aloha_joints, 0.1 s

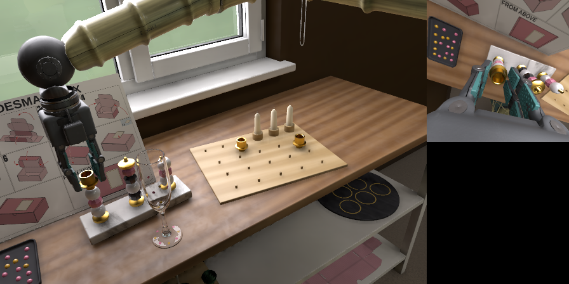R joints 100 4 73 77 104 77 -97, 781 203 911, 0 0 -100, -23 -97 0, 37. Torso joints 614. Camera 207 423 1286, 59 -62 -51, -75 -65 -8
[1.746, 0.074, 1.279, 1.342, 1.813, 1.343, -1.698, 0.33, 0.614]

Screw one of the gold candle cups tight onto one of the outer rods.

[1.727, 0.078, 1.306, 1.341, 1.787, 1.365, -2.130, 0.33, 0.614]
